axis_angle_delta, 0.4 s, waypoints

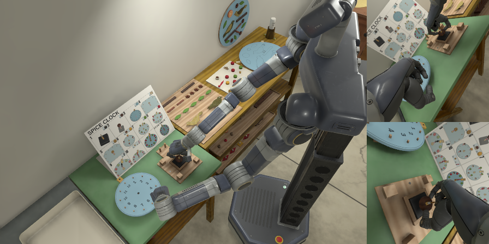R 538 124 42, -8 -11 -99, 99 14 -9, 19, tips 16 23 107, 17 70 108, 6 45 63, -10 42 56, -22 42 51. L 503 394 115, 0 0 -100, -59 81 0, 9, tips 17 -30 106, 18 -64 108, 6 -44 74, -10 -40 66, -21 -39 59. Base. Camera 204 840 1296, 24 -59 -77, -95 -30 -7

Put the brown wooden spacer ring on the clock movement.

right position: 0.0 0.0 -1.4; rotation: 0.28 -0.95 -0.14 0.1; gripper: 0.4; thumb: 0.1 0.4 -0.1; index: 0.1 -0.3 0.0; middle: 0.0 0.0 0.0; ring: 0.0 0.1 0.0; little: 0.0 0.0 0.0
left position: 0.0 0.0 0.0; gripper: 0.8; thumb: 0.0 0.0 0.0; index: 0.0 0.0 0.0; middle: 0.0 0.0 -0.1; ring: 0.0 0.0 0.0; little: 0.0 0.0 0.0
